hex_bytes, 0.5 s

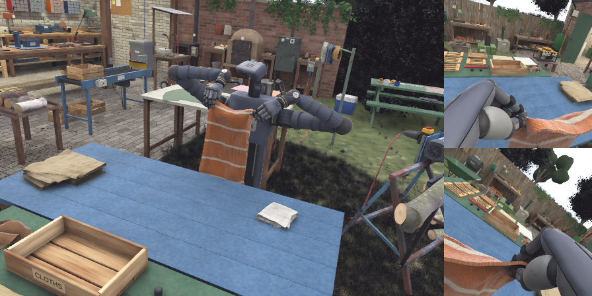R -12 448 1673, -17 91 -39, -36 -42 -83, 0, tips 15 41 124, 22 51 126, 4 47 126, -13 47 122, -28 49 109. L 200 450 1581, -75 63 20, 39 17 91, 0, tips 14 -45 124, 22 -56 127, 4 -42 123, -12 -47 122, -27 -49 109. Base. Camera 1621, 3 38 93, 100 -9 0

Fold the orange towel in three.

7F994995485B7FF7FDFFF80080080080080080080080080080080080080080080074166B8957E58057E3FEB800800800800800800800800800800800800800800800800800800
